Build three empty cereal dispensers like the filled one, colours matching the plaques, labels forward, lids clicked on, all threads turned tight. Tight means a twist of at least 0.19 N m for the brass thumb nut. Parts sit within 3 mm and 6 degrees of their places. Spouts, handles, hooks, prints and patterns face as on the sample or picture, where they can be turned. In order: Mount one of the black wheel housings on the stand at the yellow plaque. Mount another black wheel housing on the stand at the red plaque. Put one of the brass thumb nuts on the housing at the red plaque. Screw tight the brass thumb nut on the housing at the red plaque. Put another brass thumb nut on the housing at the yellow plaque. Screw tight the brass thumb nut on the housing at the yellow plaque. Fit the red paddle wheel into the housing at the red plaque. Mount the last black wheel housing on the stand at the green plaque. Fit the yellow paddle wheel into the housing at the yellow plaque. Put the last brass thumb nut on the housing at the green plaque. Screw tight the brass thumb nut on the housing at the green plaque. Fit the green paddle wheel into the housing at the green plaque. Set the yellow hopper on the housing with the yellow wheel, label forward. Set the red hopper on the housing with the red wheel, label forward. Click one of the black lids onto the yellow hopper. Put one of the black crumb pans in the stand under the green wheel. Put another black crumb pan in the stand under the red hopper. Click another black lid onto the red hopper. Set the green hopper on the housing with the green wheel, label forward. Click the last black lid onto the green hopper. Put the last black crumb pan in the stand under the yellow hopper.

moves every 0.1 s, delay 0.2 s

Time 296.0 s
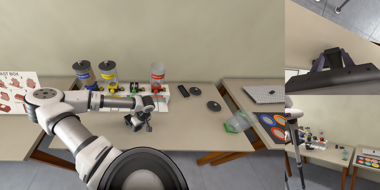C548 R492658330477597495420478444052e427566304 E501549

R488496535507517495500
R487513531507517495500e491513487
R488527531507517496500
R492534537507516496500
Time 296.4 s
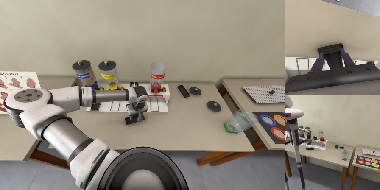C548 R488652345485599506408489463052e424562298 E501549

R496532545508516497500
R498527549508516497500
R500522547508515498500
R501516538505510499500
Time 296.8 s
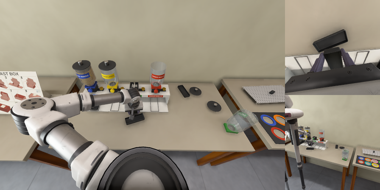C548 R484665363495598519401497488052e424573300 E501549

R501510528503504499500
R501505515e503509507
hold
R500500500
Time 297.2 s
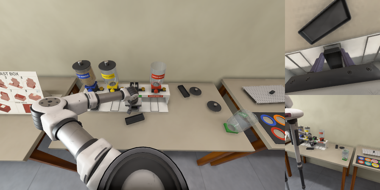C548 R483671378499597526400499500052e427577304 E501549

hold
R500501500
R500506502504500501500
R499511503507500501500
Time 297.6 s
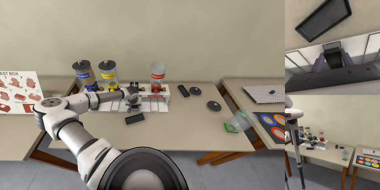C548 R484671378499597526400499499052e427578304 E501549

R499514502506500500500
R500513500
R501508497501500500500
R501503495500500500500
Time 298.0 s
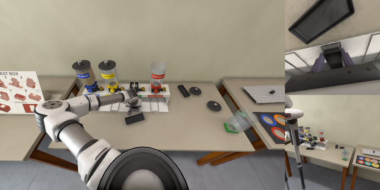C548 R483675379498595532400499499052e426581303 E501549

R500502496496500500500
R499502499493500500500
R499502501494500500500
hold
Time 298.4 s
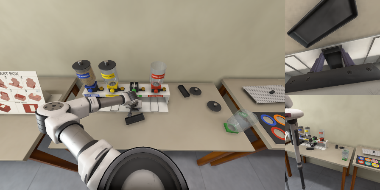C548 R483676378498595531400498499052e426581303 E501549

hold
hold
R500501500500500500513
hold
hold
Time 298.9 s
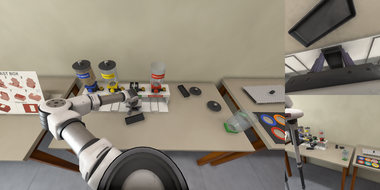C548 R483676378498596526400498499052e428580305 E501549

hold
R500501500
hold
hold
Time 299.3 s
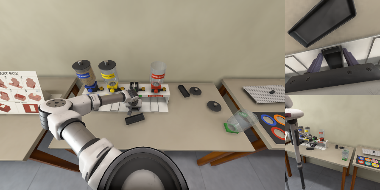C548 R483677378498596526400498499065e428581305 E501549

hold
R500490500
R500478500
R500464500
R499456501500500500509
R499450501e496472492
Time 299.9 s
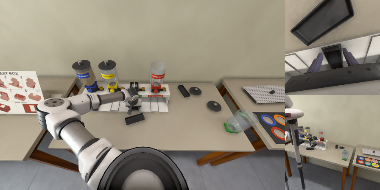C548 R483673378498596526400498499065e427578305 E501549

R500447500
R500446500
R499447500
R499446501
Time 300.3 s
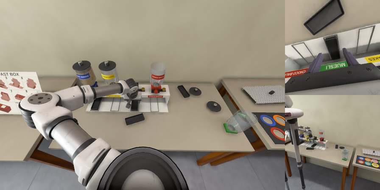C548 R483652378498596526400498499069e425564301 E501549

R499446501
R500446501
R500447501
R500447500e501488492
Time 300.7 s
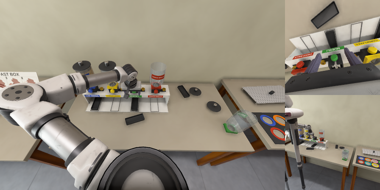C548 R483632378498596526400499499074e426555297 E501549

R499446500e499497494
R499446500e501493495
R499446501e503491499
R500450501e503496502
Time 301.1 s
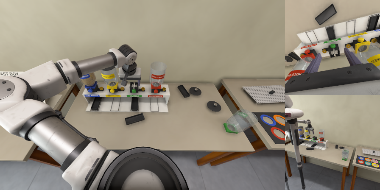C548 R483606378499596526400499499074e426547293 E501549

R500456501e503496503
R499466501e503499505
R500475500e502505507
R500487500e501507506
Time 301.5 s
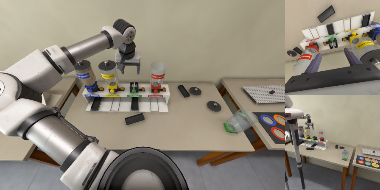C548 R483588378499597526400499500074e427545294 E501549

hold
hold
hold
B501499500
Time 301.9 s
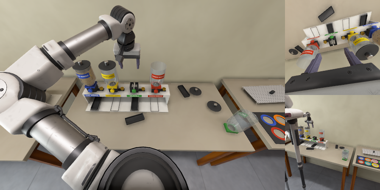C548 R483582378499597526400499500074e427546295 E501549

B502495500
B503489500
B504483500
B506477500
B507472500
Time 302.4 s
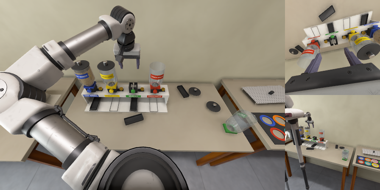C548 R483582378499597526400499500074e427546295 E501549

B508468501
B509464501
B510461500
B511458500
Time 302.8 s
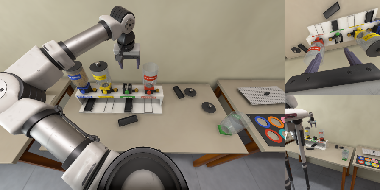C548 R483582378499597526400499500074e426546295 E501549

B511456500
B511455501
B511455500
B511456500
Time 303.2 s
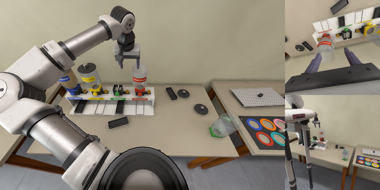C548 R483582378499597526400499500074e425546295 E501549

B511457500
B511460501
B510463501
B508466500
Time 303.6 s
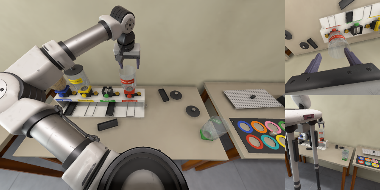C548 R483582378499597526400499500074e425546295 E501549

B507470500
B506475500
B505481500
B504487500
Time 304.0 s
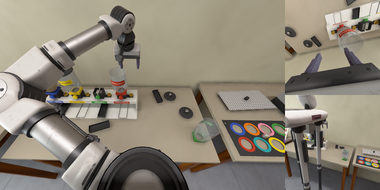C548 R483582378499597526400499500074e427546296 E501549

B502493500
hold
hold
hold
